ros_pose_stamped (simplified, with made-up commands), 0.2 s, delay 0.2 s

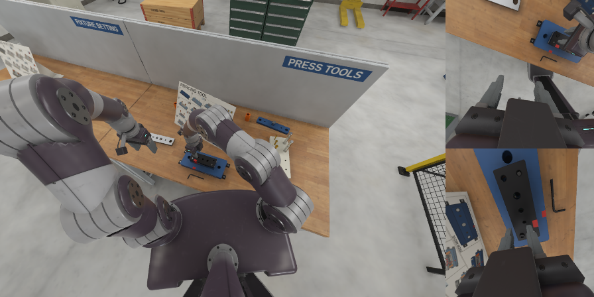R 436 110 102, 1 -1 -100, -87 50 -1, 29. L 360 296 314, 1 0 -100, -25 -97 0, 66. Base. Camera 10 -3 866, 50 -5 -86, -9 -100 0
right_pose: {position: {x: 0.4364, y: 0.1100, z: 0.1015}, orientation: {x: -0.501, y: 0.865, z: -0.005, w: 0.001}}
right_gripper: {position: 0.0294}
left_pose: {position: {x: 0.3596, y: 0.2963, z: 0.3141}, orientation: {x: -0.992, y: 0.128, z: -0.003, w: 0.002}}
left_gripper: {position: 0.0659}
base: {forward: 0.0000, left: 0.0000, turn_left: 0.000}

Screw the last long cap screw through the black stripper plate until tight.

right_pose: {position: {x: 0.4005, y: 0.0228, z: 0.1020}, orientation: {x: -0.754, y: 0.657, z: -0.005, w: -0.001}}
left_pose: {position: {x: 0.3593, y: 0.2956, z: 0.3145}, orientation: {x: -0.992, y: 0.128, z: -0.003, w: 0.003}}
base: {forward: 0.0001, left: -0.0001, turn_left: 0.000}
